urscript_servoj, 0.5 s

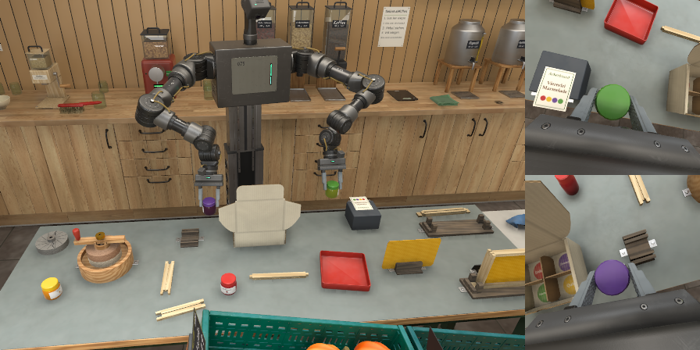R joints 79 39 -112 109 -59 -47 -11, 537 -293 992, 48 -13 -87, -26 -97 0, 55. L joints 82 37 -110 104 -46 -38 -43, 589 224 1024, 52 -8 -85, -17 -99 -1, 55. Torso joints 937. Base. Camera 1848 -440 1910, -83 23 -51, 26 96 1
servoj([1.3707, 0.6837, -1.9467, 1.8984, -1.0384, -0.8204, -0.1850]) # right
rq_move(127) # right
servoj([1.4236, 0.6477, -1.9126, 1.8224, -0.8023, -0.6650, -0.7558]) # left
rq_move(129) # left
set_torso([0.937])
set_base([0.000, 0.000, 0.0000])

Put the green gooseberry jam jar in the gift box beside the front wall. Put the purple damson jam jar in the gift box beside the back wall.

servoj([1.3702, 0.6877, -1.9467, 1.8967, -1.0317, -0.8185, -0.1933]) # right
rq_move(149) # right
servoj([1.4159, 0.5772, -1.9004, 1.8084, -0.8495, -0.6885, -0.6877]) # left
rq_move(151) # left
set_base([0.000, 0.000, -0.0001])
